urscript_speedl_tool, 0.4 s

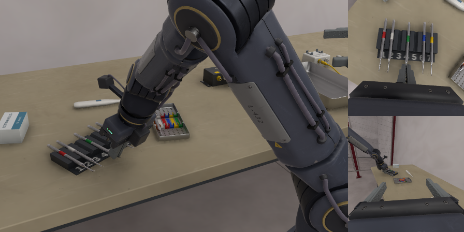R 374 258 854, -98 13 15, 12 -25 96, 110. L -116 471 720, -35 89 28, 62 0 78, 2. Camera 1349, 1 46 89, 100 -3 0

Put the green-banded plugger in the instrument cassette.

speedl(in_tool([0.000, 0.000, 0.000, 0.00, 0.00, 0.00]), a=5) # right
rq_move(0) # right
speedl(in_tool([0.016, 0.014, -0.037, -0.03, -0.02, 0.05]), a=5) # left
rq_move(255) # left
